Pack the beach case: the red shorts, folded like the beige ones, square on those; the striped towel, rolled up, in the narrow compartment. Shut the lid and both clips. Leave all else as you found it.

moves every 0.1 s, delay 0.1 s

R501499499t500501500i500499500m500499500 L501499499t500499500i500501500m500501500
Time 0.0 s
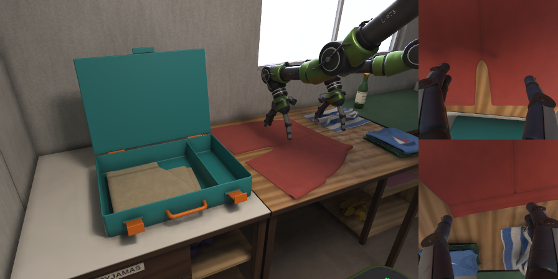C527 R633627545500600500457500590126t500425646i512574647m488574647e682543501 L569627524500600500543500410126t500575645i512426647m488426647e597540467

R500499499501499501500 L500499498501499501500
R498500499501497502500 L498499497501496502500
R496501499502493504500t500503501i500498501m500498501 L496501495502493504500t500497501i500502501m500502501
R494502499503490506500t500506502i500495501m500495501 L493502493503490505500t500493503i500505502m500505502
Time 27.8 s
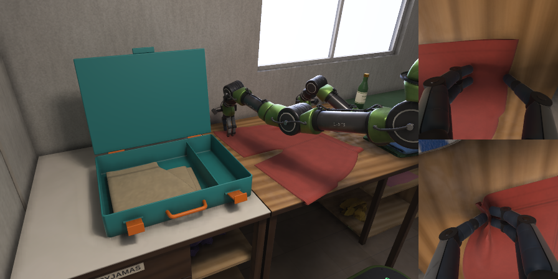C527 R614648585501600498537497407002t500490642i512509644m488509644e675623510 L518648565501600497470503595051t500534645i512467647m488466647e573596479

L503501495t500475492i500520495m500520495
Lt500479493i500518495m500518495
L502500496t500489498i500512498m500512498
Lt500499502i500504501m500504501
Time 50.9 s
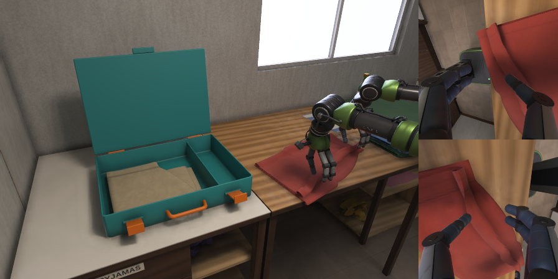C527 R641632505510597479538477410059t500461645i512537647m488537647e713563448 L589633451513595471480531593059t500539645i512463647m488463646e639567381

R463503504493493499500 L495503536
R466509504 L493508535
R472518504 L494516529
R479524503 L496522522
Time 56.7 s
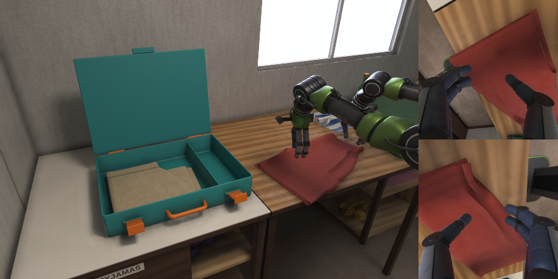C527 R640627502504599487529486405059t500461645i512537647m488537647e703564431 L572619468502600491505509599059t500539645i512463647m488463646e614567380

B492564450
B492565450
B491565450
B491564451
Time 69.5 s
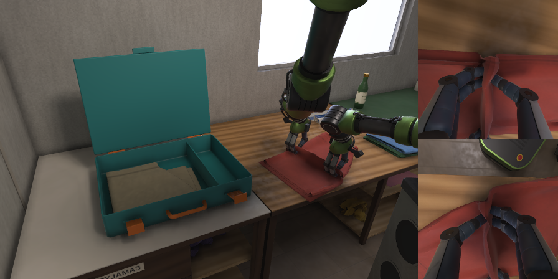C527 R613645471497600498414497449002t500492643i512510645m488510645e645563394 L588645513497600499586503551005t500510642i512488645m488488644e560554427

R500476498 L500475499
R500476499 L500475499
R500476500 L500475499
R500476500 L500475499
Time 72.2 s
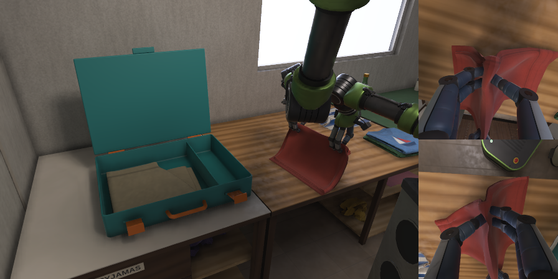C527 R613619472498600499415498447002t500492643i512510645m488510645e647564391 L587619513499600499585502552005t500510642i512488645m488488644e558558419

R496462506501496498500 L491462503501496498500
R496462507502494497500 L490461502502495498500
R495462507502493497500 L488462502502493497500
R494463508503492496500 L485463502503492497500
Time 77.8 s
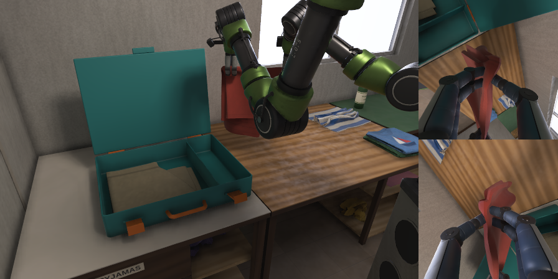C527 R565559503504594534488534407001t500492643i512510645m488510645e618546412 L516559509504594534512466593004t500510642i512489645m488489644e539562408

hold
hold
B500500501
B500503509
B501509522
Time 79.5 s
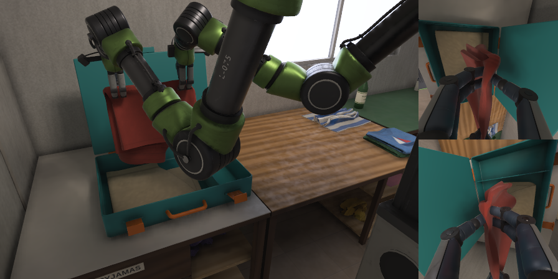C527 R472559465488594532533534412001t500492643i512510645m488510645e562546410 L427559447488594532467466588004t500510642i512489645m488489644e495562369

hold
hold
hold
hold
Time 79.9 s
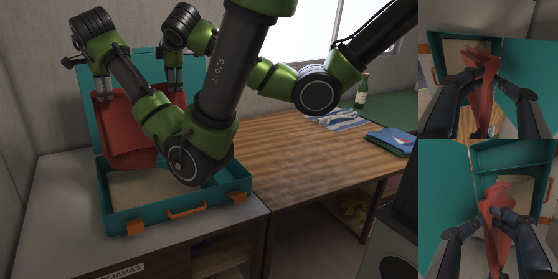C527 R467559461487594531536534413001t500492643i512509645m488510645e559546409 L422559441487594531464466587004t500510642i512489645m488489644e493562365

hold
hold
hold
hold
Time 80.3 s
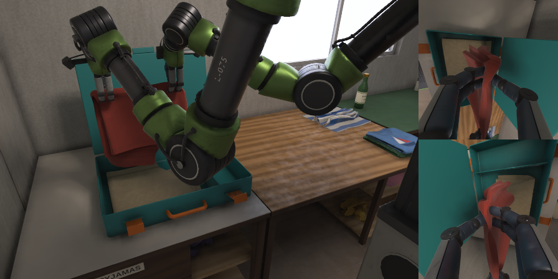C527 R467559461487594531536534413001t500492643i512510645m488510645e558546409 L422559441487594531464466587004t500510642i512489645m488489644e493562365

hold
hold
hold
hold
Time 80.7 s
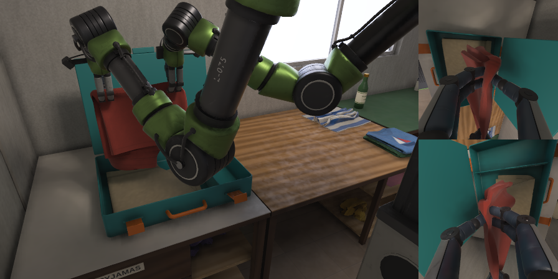C527 R467559461487594531536534413001t500492643i512510645m488510645e558546409 L422559441486594531464466587004t500510642i512489645m488489644e493562365

L501499499
hold
hold
hold
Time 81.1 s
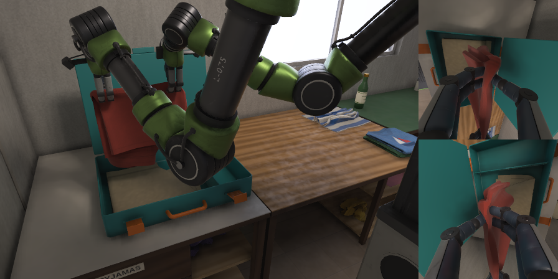C527 R467559461487594531536534413000t500492643i512509645m488510645e558546409 L422559441487594531464466587004t500510642i512489645m488489644e493562365

hold
hold
hold
hold
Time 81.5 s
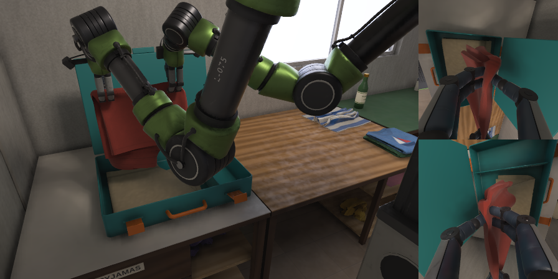C527 R467559461487594531536534413001t500492643i512510645m488510645e558546409 L422559442486594531464466587004t500510642i512489645m488489644e493562365

hold
hold
hold
hold
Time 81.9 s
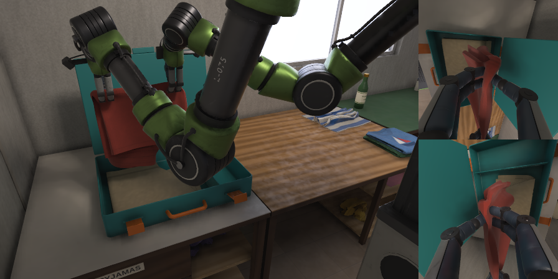C527 R467559461487594531536534413000t500492643i512510645m488510645e558546409 L422559441487594531464466587004t500510642i512489645m488489644e493562365

hold
hold
hold
hold
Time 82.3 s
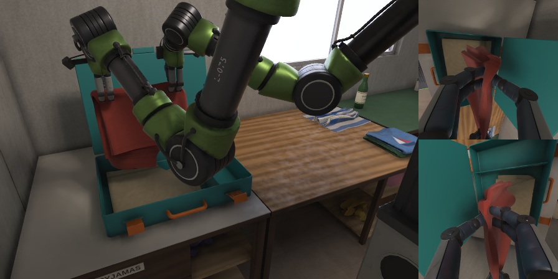C527 R467559461487594531536534413001t500492643i512510645m488510645e558546409 L422559442486594531464466587004t500510642i512489645m488489644e493562365

hold
hold
hold
hold
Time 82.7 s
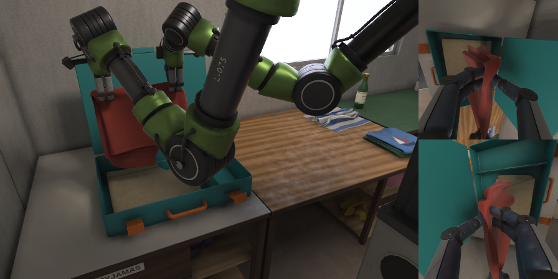C527 R467559461487594531536534413001t500492643i512510645m488510645e558546409 L422559442486594531464466587004t500510642i512489645m488489644e493562365

hold
hold
hold
hold
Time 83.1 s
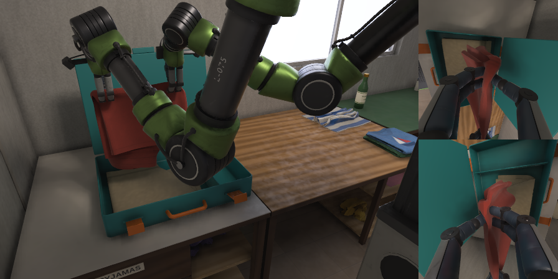C527 R467559461487594531536534413001t500492643i512510645m488510645e558546409 L422559442486594531464466587004t500510642i512489645m488489644e493562365

hold
hold
hold
hold
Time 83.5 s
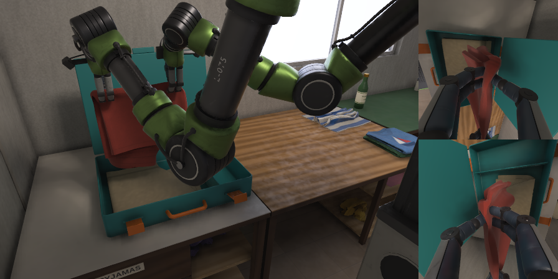C527 R467559461487594531536534413000t500492643i512510645m488510645e558546409 L422559442486594531464466587004t500510642i512489645m488489644e493562365

hold
hold
hold
hold
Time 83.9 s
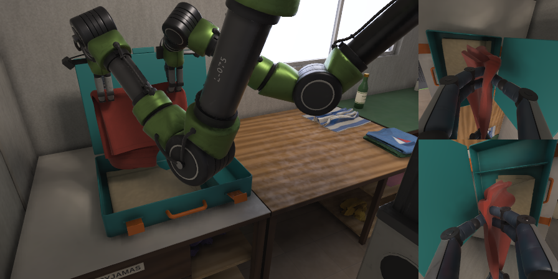C527 R467559461487594531536534413000t500492643i512510645m488510645e558546409 L422559442486594531464466587004t500510642i512489645m488489644e493562365

hold
hold
hold
hold
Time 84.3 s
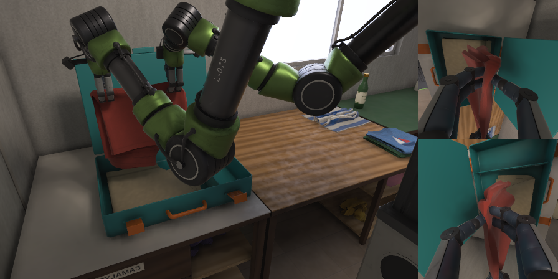C527 R467559461487594531536534413000t500492643i512510645m488510645e558546409 L422559442486594531464466587004t500510642i512489645m488489644e493562365

hold
hold
hold
hold
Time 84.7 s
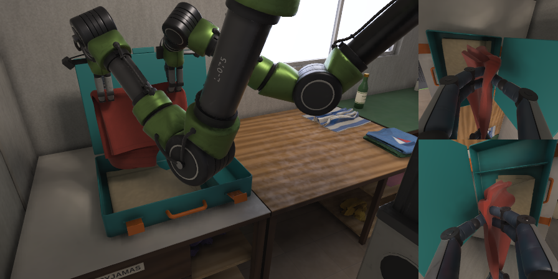C527 R467559461487594531536534413000t500492643i512510645m488510645e558546409 L422559442486594531464466587004t500510642i512489645m488489644e493562365

hold
hold
R501502501 L501502501
R500506503 L500506503
R499512507 L498511506
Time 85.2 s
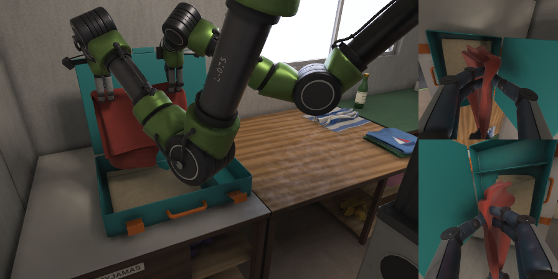C527 R467560461487594531536534413000t500492643i512510645m488510645e558546409 L422560442487594531464466587004t500510642i512489645m488489644e493562365

R498515510 L497514510
R496519515 L495518515
R493520519 L493520520
R491519524 L491519524
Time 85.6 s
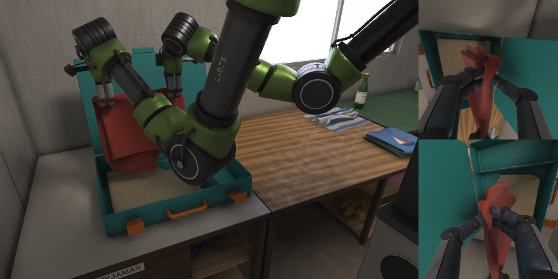C527 R465566465487594531536534413001t500492643i512510645m488510645e559546410 L420566446487594531464466587004t500510642i512489645m488489644e493562366

R490516527 L489515527500500500500
R489512529499500500500 L488511529499500500500
R489508530498500500500 L488508530499500499500
R489506531498500500500 L488505530498500499500
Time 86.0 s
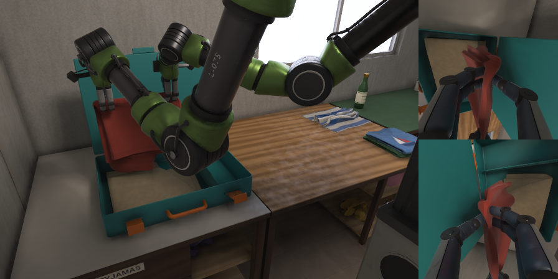C527 R461572475488594530536533413000t500492643i512510645m488510645e556542414 L416572456487594530464467587004t500510642i512489645m488489644e490560370

R489504532498500500500 L488504530
R488504531498500500500 L488504531498500500500
R489504531498500499500 L488504530498500500500
R490505527498500499500 L490504527498500499500
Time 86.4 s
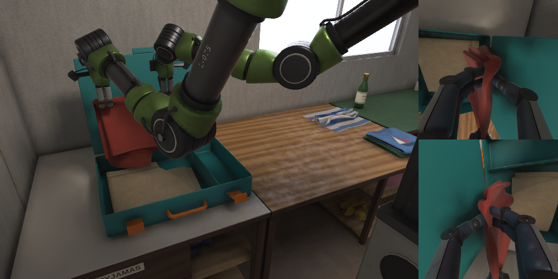C527 R456574486488595528537530412000t500492643i512510645m488510645e550535421 L411574467488595528464470588004t500510642i512489645m488489644e484556378

R492504524498500499500 L492504523498500499500
R494504517497500500500 L494503517498499499500
R497502512 L496502511498499500500
R500500506498500500500 L499500506
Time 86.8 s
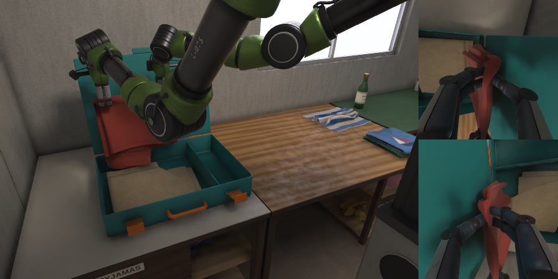C527 R452576494490596525537527411000t500492643i512510645m488510645e544524427 L408576475490596525463473589004t500510642i512489645m488489644e479551385

R502499502 L501499502499500500500
hold
hold
hold
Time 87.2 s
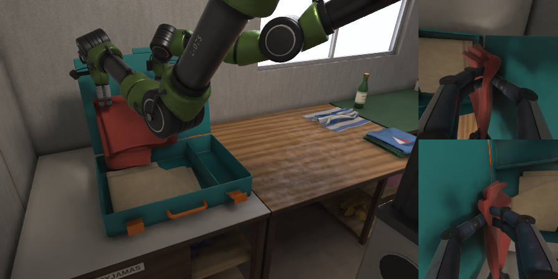C527 R452577495490597523537525411000t500492643i512510645m488510645e543521429 L407577476490597524463474589004t500510642i512489645m488489644e478549387

hold
hold
R503498499
R504497499
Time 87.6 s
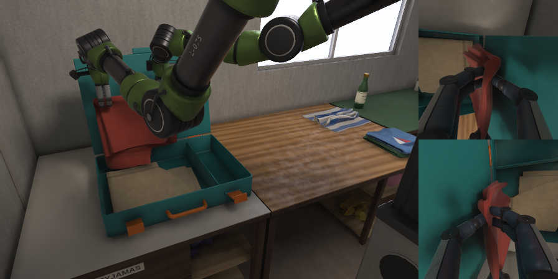C527 R452577495490597524537526411000t500492643i512510645m488510645e543520429 L407577476490597524463474589004t500510642i512489645m488489644e478549387

hold
hold
hold
hold
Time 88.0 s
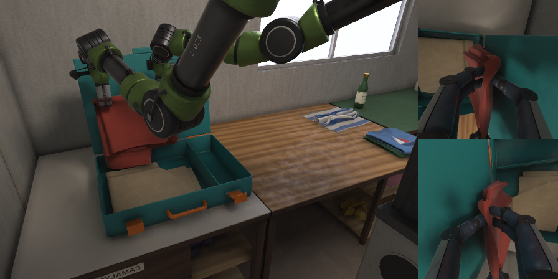C527 R452576495490597524537526411000t500492643i512510645m488510645e543521429 L407577476490597524463474589004t500510642i512489645m488489644e478549387

hold
hold
hold
hold
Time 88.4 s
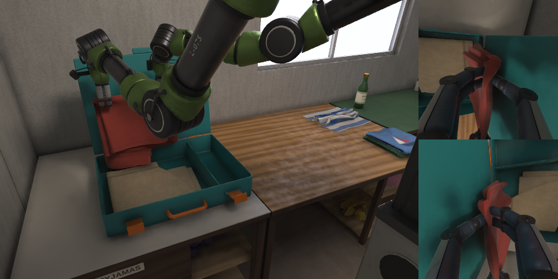C527 R452577495490597524537526411000t500492643i512510645m488510645e543521429 L407577476490597524463474589004t500510642i512489645m488489644e478549387

hold
hold
R503501498 L502500499
R503504498 L502503498
R504508496 L503508496
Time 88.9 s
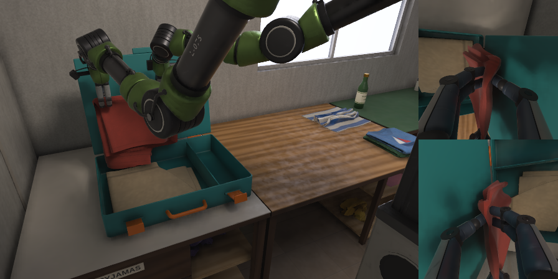C527 R452577495490597524537526411000t500492643i512510645m488510645e543521429 L407577476490597524463474589004t500510642i512489645m488489644e478549387

R505510495 L504511494501500500500
R507513490501500501500 L505513491
R508513487502500501500 L506513487502500501500
R509514484503500501500 L508513484502500501500
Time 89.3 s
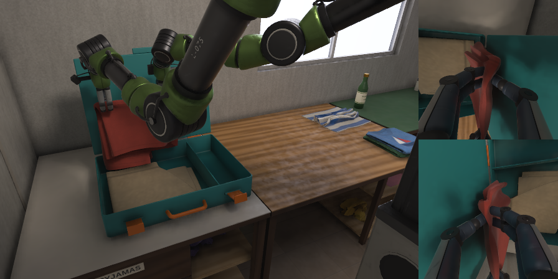C527 R453580494490597524537526411000t500492643i512510645m488510645e544523428 L408581475490596524463474589004t500510642i512489645m488489644e480551385

R509513483503500501500 L508513483503500501500
R510514483503500501500 L508514483503500501500t500483492
R509514483503500501500 L508514483503500501500
R509514484503500501500 L508514483503500502500
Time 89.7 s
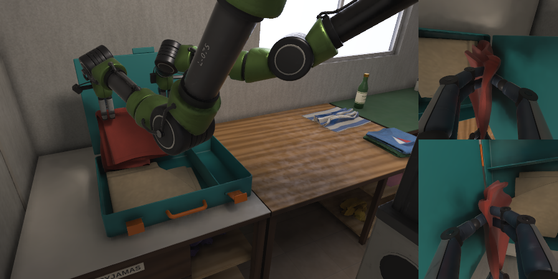C527 R455586488489596527537529412000t500492643i512510645m488510645e548531423 L410586469489596527463471588004t500510642i512489645m488489644e484555379

R509514484503500501500 L508514484m500514494
R509513486 L508513485502500501500
R508511487502500501500 L507510487502499501500
R506508490 L505507490t500483491m500515494
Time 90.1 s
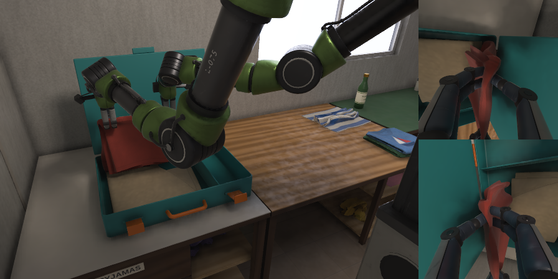C527 R458591483488595530536533413000t500492643i512510645m488510645e552537419 L413591464487595530464468588004t500510643i512489645m488489645e489559373

R505505493 L504505493
R503502496 L502502496501500500500
L502501497i500516493
hold
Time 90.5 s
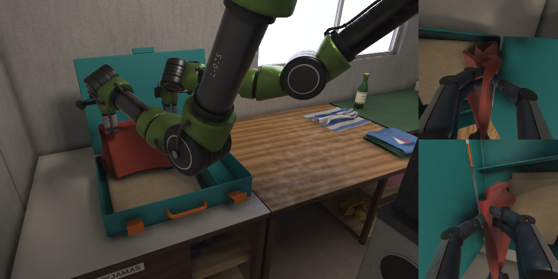C527 R459594480487594531536534413001t500492643i512510645m488510645e554540417 L414594461486594531464466587004t500510643i512489645m488489645e491561370

hold
hold
hold
hold
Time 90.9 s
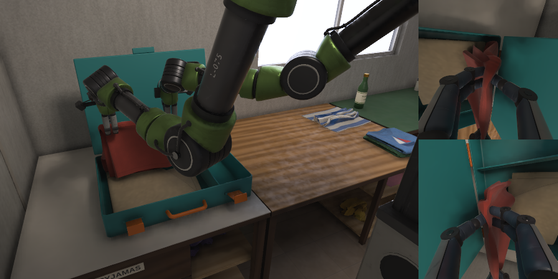C527 R459594480487594531536534413001t500492643i512510645m488510645e554540417 L414594461487594532464466587004t500510643i512489645m488489645e491561370

hold
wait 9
R503501498 L502501499
R503504497 L502504497
R504508495 L503507495
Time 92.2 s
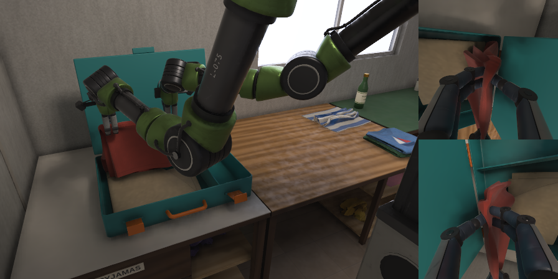C527 R459594480487594531536534413001t500492643i512510645m488510645e554540417 L414594461487594532464466587004t500510643i512489645m488489645e491561370

R505509492 L504509492
R507512489501500500500 L506511489
R508513486 L507513486501500500500
R509514484501500501500 L508514484
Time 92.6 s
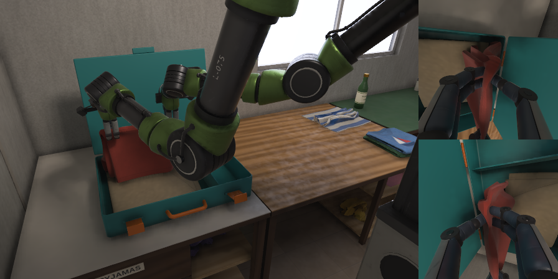C527 R460599477487594532536534413001t500492643i512510645m488510645e556542415 L416599458487594532464466587004t500510643i512489645m488489645e494562367

R509513483502500501500 L508513483502500501500
R509513483502500501500 L508513482
R509513482 L508512482502500501500
R509512483502500501500 L509512482502500501500
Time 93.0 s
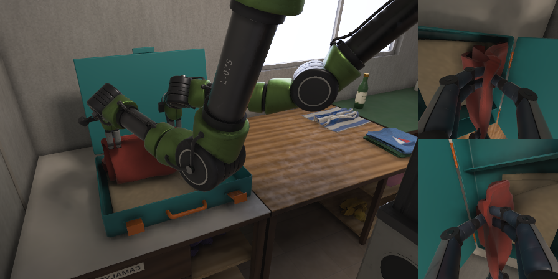C527 R462603471486593533536536414001t500492643i512510645m488510645e558545413 L418604452486593533464464586004t500510643i512489645m488489645e497564363

R510512483 L509512482
R510512482502500501500 L509511482502500501500
R509512482 L509511482
R509512482501500501500 L509512482502500501500
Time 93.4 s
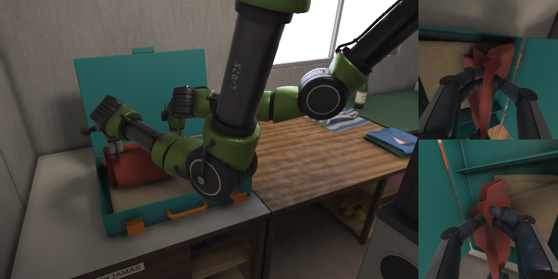C527 R465608465485592535536538415000t500492643i512510645m488510645e562549409 L420608446485592535465462585004t500510643i512489645m488489645e502566358

R509511483502500501500 L508512482
R508510484 L507510484
R508509486 L507508486501500500500
R506506489 L506506489
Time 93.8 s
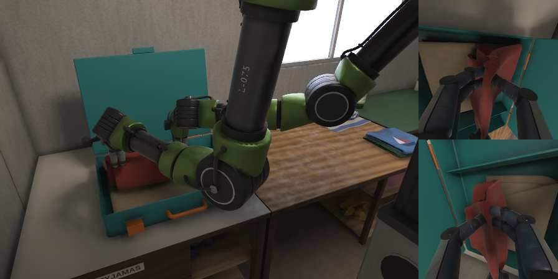C527 R468612460484592537535540415001t500492643i512509645m488510645e566552406 L423612441485592537465460585004t500510643i512489645m488489645e507567354

R505504492 L504504492
R504502495501500500500 L503501495501499501500
hold
hold
